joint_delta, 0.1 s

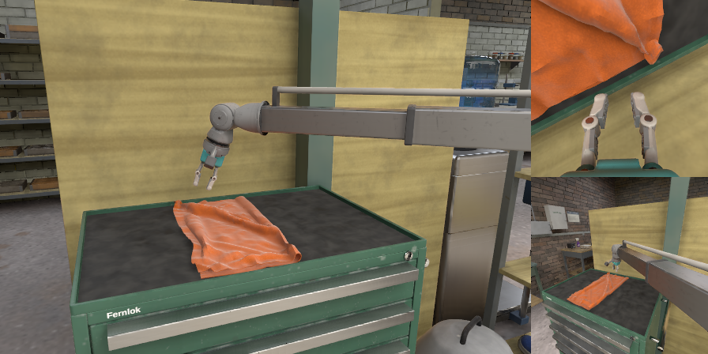R joints -35 304 306 0 -68 65, 1003 670 1021, 31 22 -92, 44 83 35, 24. Torso joints 702. Camera 56 1113 1306, 80 -55 -25, -56 -83 0

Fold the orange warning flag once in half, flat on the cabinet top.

R513498498502411420503
